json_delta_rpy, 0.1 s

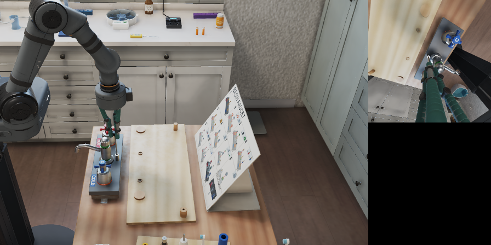R 407 -21 179, 1 2 -100, -37 -93 -2, 14. Base. Camera 532 -1168 1093, 9 79 -60, 100 -8 4

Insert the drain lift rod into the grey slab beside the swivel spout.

{"arm": {"position": {"x": 0.0, "y": -0.1, "z": -0.8}, "grip": 0.06}}
